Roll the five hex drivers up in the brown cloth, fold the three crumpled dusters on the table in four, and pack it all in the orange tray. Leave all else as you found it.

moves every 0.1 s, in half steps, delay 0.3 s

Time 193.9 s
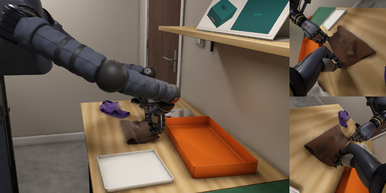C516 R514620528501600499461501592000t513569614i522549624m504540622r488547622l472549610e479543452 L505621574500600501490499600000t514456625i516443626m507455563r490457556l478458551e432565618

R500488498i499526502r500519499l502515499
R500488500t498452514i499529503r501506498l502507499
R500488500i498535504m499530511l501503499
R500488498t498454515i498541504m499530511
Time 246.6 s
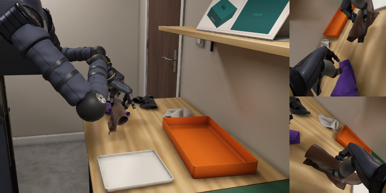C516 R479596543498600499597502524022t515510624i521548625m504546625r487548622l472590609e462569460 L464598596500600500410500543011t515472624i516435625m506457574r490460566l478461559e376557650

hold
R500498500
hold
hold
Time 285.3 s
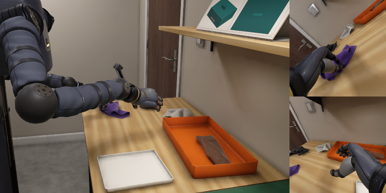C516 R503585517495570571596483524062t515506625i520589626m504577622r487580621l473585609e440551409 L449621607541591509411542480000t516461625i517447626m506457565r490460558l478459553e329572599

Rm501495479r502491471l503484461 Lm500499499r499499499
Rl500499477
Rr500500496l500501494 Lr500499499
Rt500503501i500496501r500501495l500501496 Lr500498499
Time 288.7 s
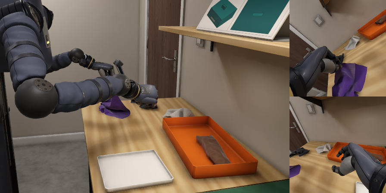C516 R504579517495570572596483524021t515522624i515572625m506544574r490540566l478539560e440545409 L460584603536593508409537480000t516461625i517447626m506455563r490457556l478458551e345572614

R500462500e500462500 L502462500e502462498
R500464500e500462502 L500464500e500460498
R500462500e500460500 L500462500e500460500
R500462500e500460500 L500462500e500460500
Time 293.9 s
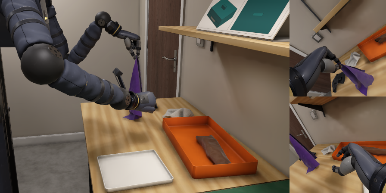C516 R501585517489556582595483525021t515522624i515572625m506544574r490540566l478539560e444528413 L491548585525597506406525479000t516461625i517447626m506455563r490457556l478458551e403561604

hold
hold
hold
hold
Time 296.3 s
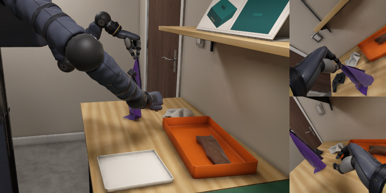C516 R506589538469551580591490541004t515533623i516561624m506544573r490540565l479539559e468522433 L491548585525597506406525479000t516461625i517447626m506455563r490457556l478458551e403561604

R514510551502486506500t500496501
R514510551502488506500r500500501
R512512553502488506500
R508514553502488506500
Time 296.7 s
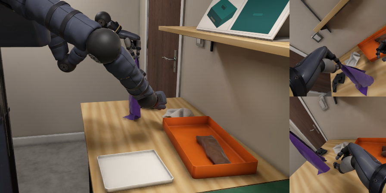C516 R509591549459548577586494550005t515532624i515562625m506544574r490540565l478539559e477520448 L491548585525597506406525479000t516461625i517447626m506455563r490457556l478458551e403561604

R503516550502488506500
R497520548504488506500
R491522545504490506500
R489520539502492506500
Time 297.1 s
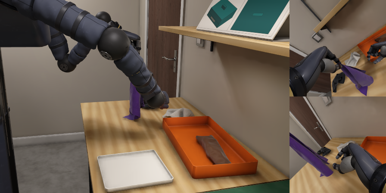C516 R510594560449545574582497558008t515531624i515563625m506544574r490540566l478539559e479522465 L491548585525597506406525479000t516461625i517447626m506455563r490457556l478458551e403561604

R490516531502494504500
R495512520500496502500
R495508512500498502500
hold
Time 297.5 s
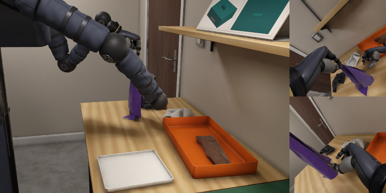C516 R508598568443541571578499563008t515531624i515563625m506544574r490540566l478539559e477527478 L491548585525597506406525479000t516461625i517447626m506455563r490457556l478458551e403561604

hold
hold
hold
hold
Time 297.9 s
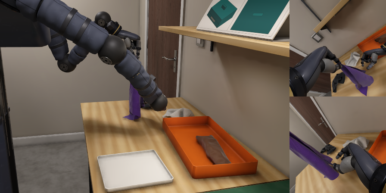C516 R507599570441540570577500564008t515531624i515563625m506544574r490540566l478539559e476528481 L491548585525597506406525479000t516461625i517447626m506455563r490457556l478458551e403561604

R496502500
R492502499
R486504499
R486506501
R485508507
R485508511
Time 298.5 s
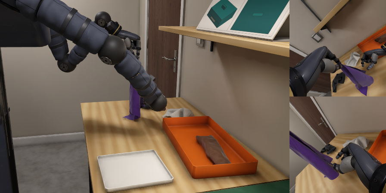C516 R506599570442540570577500564008t515531624i515563625m506544574r490540566l478539559e476528480 L491548585525597506406525479000t516461625i517447626m506455563r490457556l478458551e403561604

R487508515
R489510515
R491508511
R493504508
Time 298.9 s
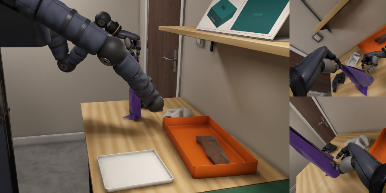C516 R503601571442540570577500564008t515531624i515563625m506544574r490540566l478539559e475529480 L491548585525597506406525479000t516461625i517447626m506455563r490457556l478458551e403561604

R496502504
hold
R500500500
hold
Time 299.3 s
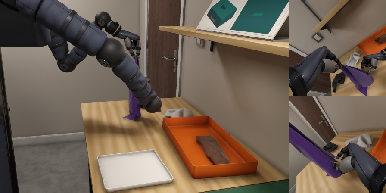C516 R501603574442540570577500564008t515531624i515563625m506544574r490540566l478539559e474530482 L491548585525597506406525479000t516461625i517447626m506455563r490457556l478458551e403561604

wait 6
R500500502t500505500i501496500
hold
R498500504t500505500i501495500
Rt500504500i500496500
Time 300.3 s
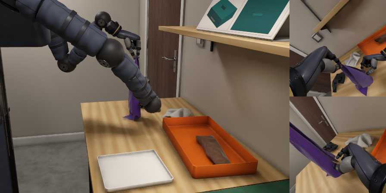C516 R501603574442540570577500564008t515531624i515563625m506544574r490540566l478539559e474531482 L491548585525597506406525479000t516461625i517447626m506455563r490457556l478458551e403561604

Rt500504500i500496500
Rt500504500i500495500
Rt500504500i501495500
Rt500504500i501495500
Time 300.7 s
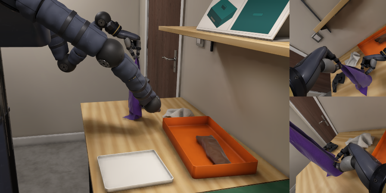C516 R501603574442540570577500564000t515537624i516557625m506544574r490540566l478539559e474531482 L491548585525597506406525479000t516461625i517447626m506455563r490457556l478458551e403561604

Rt500505500i501495499
Rt500507499i501493498
hold
Rt500506498
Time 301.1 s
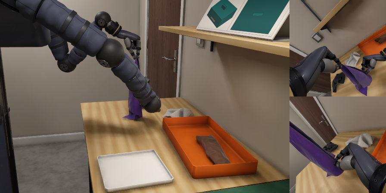C516 R501603574442540570577500564000t515539625i517554626m506544574r490540566l478539559e474531482 L491548585525597506406525479000t516461625i517447626m506455563r490457556l478458551e403561604

Rt501513495i502485495m500500498r500500498l500500498
Rt502520491i504478491m500500497r500500497l501500497
Rt502523490i504477490m500500497
Rm500500497r500500497l501501497
Rm500500497r500500497
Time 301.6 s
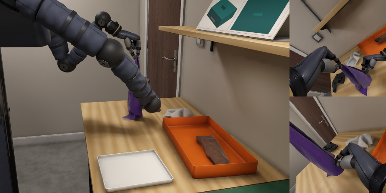C516 R501603574442540570577500564000t515540625i516553626m506544573r490540565l478539558e474531482 L491548585525597506406525479000t516461625i517447626m506455563r490457556l478458551e403561604

Rm500500497l500501498
R500498498m500500497r500500497l500500498 L500500500500502500500
R503496492498500500500m500500497l500500498 L500500500500504500500
R505494486496502498500m500500497r500501497l500501498 L500500500498508500500
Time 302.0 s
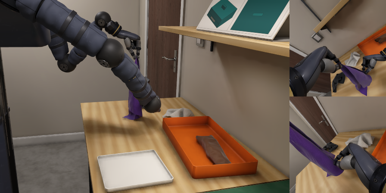C516 R501603574442540570577500564000t516540625i517552626m506544569r490540561l479540555e474531482 L491548585525597506406525479000t516461625i517447626m506455563r490457556l478458551e403561604

R505494482494502498500m500500497l500501498 L502500498498510498500
R506492478492502497500m500500497 L504500498500512498500
R508490472490504497500m500501498r499501499l500501499 L504500498500516500500
R512486465488504497500 L506502498498520500500
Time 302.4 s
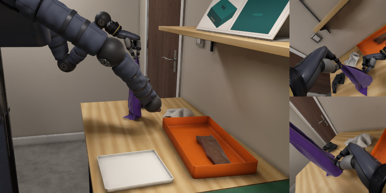C516 R502602572443542570578501563000t516540625i517552626m506544565r490541558l479541552e476528478 L491548585525597504405525483000t516461625i517447626m506455563r490457556l478458551e402561605

R513484461486504497500r499501499 L506502496498522498500
R513482459486506497500r500501499 L506502496498524498500
R513480459486506495500 L506502496500524498500
R513478461486504495500r500501499 L508500499500524498500
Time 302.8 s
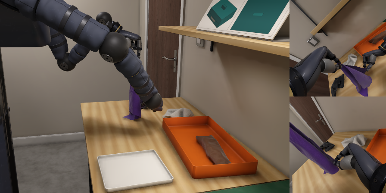C516 R504600566445549568579504561000t516540625i517552626m506545563r490542557l478542551e480522470 L492548584526597500404526495000t516461625i517447626m506455563r490457556l478458551e401560609

R513476461484504497500 L508502497498526498500
R513476461484506497500 L508502499498526498500
R513474463486506495500 L508502499498524498500
R510474465486504495500 L508502497498524498500
